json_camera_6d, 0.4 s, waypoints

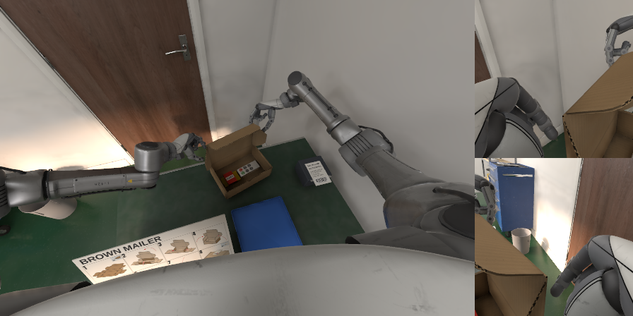R 91 -138 830, -30 81 51, -89 -43 15, 26, tips 14 22 134, 16 80 135, 7 47 81, -11 43 71. L -141 -23 757, 50 41 77, -10 90 -42, 23, tips 14 -24 134, 17 -78 135, 7 -47 80, -11 -44 71. Base. Head -9 57. Camera 831, 0 -54 -84
{"right": {"position": [0.091, -0.138, 0.830], "rotation": [-0.334, 0.407, -0.850, -0.892, -0.427, 0.146], "gripper": 0.026, "thumb": [0.014, 0.022, 0.134], "index": [0.016, 0.080, 0.135], "middle": [0.007, 0.047, 0.081], "ring": [-0.011, 0.043, 0.071]}, "left": {"position": [-0.141, -0.023, 0.757], "rotation": [0.863, -0.137, -0.486, -0.095, 0.902, -0.422], "gripper": 0.023, "thumb": [0.014, -0.024, 0.134], "index": [0.017, -0.078, 0.135], "middle": [0.007, -0.047, 0.080], "ring": [-0.011, -0.044, 0.071]}, "base": [0.000, 0.000, 0.000], "head": [-0.150, 1.001]}

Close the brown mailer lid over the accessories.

{"right": {"position": [0.069, -0.122, 0.820], "rotation": [-0.292, 0.431, -0.854, -0.911, -0.396, 0.112], "gripper": 0.020, "thumb": [0.014, 0.026, 0.134], "index": [0.016, 0.076, 0.135], "middle": [0.007, 0.047, 0.080], "ring": [-0.011, 0.043, 0.072]}, "left": {"position": [-0.109, -0.033, 0.764], "rotation": [0.860, -0.148, -0.489, -0.093, 0.896, -0.434], "gripper": 0.018, "thumb": [0.015, -0.028, 0.133], "index": [0.017, -0.074, 0.135], "middle": [0.006, -0.047, 0.080], "ring": [-0.011, -0.044, 0.070]}, "base": [0.000, 0.000, 0.000], "head": [-0.152, 1.001]}
